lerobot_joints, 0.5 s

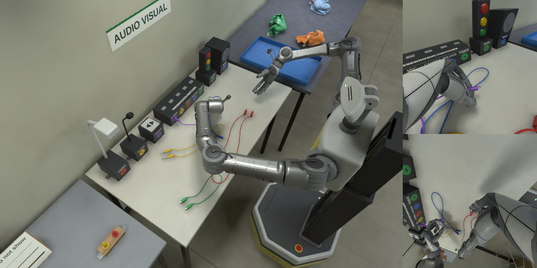R joints 53 93 -68 106 -37 46 -75, 562 -272 157, 30 95 -8, -3 -8 -100, 104, tips 9 -10 133, 25 112 135, 6 113 135, -11 113 131. L joints 77 39 -73 77 -97 40 -131, 690 -62 57, -17 -47 -86, -96 28 4, 0, tips 18 -41 122, 19 -61 123, 7 -49 67, -11 -46 60. Torso joints 558. Base. Camera 169 883 1206, 34 -51 -79, -83 -56 0
{"right_j1.pos": 53.2, "right_j2.pos": 93.1, "right_j3.pos": -67.9, "right_j4.pos": 106.1, "right_j5.pos": -36.8, "right_j6.pos": 45.8, "right_j7.pos": -74.6, "right_grip.pos": 100, "right_thumb_x.pos": 8.8, "right_thumb_y.pos": -10.0, "right_thumb_z.pos": 133.1, "right_index_x.pos": 24.9, "right_index_y.pos": 112.3, "right_index_z.pos": 134.9, "right_middle_x.pos": 6.5, "right_middle_y.pos": 112.8, "right_middle_z.pos": 135.3, "right_ring_x.pos": -11.3, "right_ring_y.pos": 113.2, "right_ring_z.pos": 131.3, "left_j1.pos": 76.9, "left_j2.pos": 38.7, "left_j3.pos": -72.9, "left_j4.pos": 77.2, "left_j5.pos": -96.6, "left_j6.pos": 40.5, "left_j7.pos": -131.3, "left_grip.pos": 0, "left_thumb_x.pos": 18.1, "left_thumb_y.pos": -40.6, "left_thumb_z.pos": 121.9, "left_index_x.pos": 19.0, "left_index_y.pos": -61.4, "left_index_z.pos": 122.8, "left_middle_x.pos": 7.3, "left_middle_y.pos": -49.0, "left_middle_z.pos": 67.3, "left_ring_x.pos": -10.9, "left_ring_y.pos": -46.3, "left_ring_z.pos": 59.8, "t1.pos": 558.4, "forward.pos": 0.0, "left.pos": 0.0, "turn_left.pos": 0.0}

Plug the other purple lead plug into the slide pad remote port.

{"right_j1.pos": 53.1, "right_j2.pos": 93.1, "right_j3.pos": -67.9, "right_j4.pos": 106.1, "right_j5.pos": -36.8, "right_j6.pos": 45.8, "right_j7.pos": -74.7, "right_grip.pos": 100, "right_thumb_x.pos": 8.8, "right_thumb_y.pos": -9.9, "right_thumb_z.pos": 133.1, "right_index_x.pos": 24.9, "right_index_y.pos": 112.2, "right_index_z.pos": 134.9, "right_middle_x.pos": 6.5, "right_middle_y.pos": 112.7, "right_middle_z.pos": 135.4, "right_ring_x.pos": -11.4, "right_ring_y.pos": 113.1, "right_ring_z.pos": 131.4, "left_j1.pos": 81.8, "left_j2.pos": 44.3, "left_j3.pos": -76.7, "left_j4.pos": 78.3, "left_j5.pos": -100.4, "left_j6.pos": 53.7, "left_j7.pos": -107.5, "left_grip.pos": 0, "left_thumb_x.pos": 20.1, "left_thumb_y.pos": -61.7, "left_thumb_z.pos": 111.7, "left_index_x.pos": 23.3, "left_index_y.pos": -41.4, "left_index_z.pos": 110.8, "left_middle_x.pos": 7.3, "left_middle_y.pos": -48.2, "left_middle_z.pos": 68.0, "left_ring_x.pos": -10.9, "left_ring_y.pos": -46.4, "left_ring_z.pos": 59.7, "t1.pos": 558.4, "forward.pos": 0.1, "left.pos": 0.0, "turn_left.pos": 0.0}
